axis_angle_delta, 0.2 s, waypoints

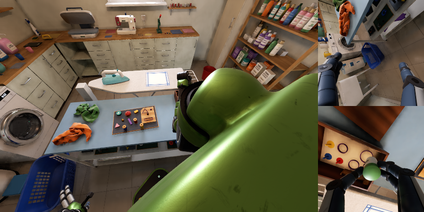R 358 -707 160, 0 2 -100, 22 98 2, 28, tips 0 -23 145, 12 22 146, -12 23 146. L 368 250 142, 72 8 -69, -69 -7 -72, 126, tips 0 75 145, 12 -74 147, -12 -74 147. Base. Head -48 52. Camera 82 -58 855, 41 -46 -79, -74 -67 0

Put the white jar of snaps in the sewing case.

right position: -4.0 -6.6 -1.5; rotation: -0.53 -0.61 0.59 0.6; gripper: 1.3; thumb: 0.0 0.8 -0.2; index: 0.0 -0.7 -0.2; middle: 0.0 -0.7 -0.2
left position: 0.0 0.0 0.0
base: 0.0 0.0 0.0
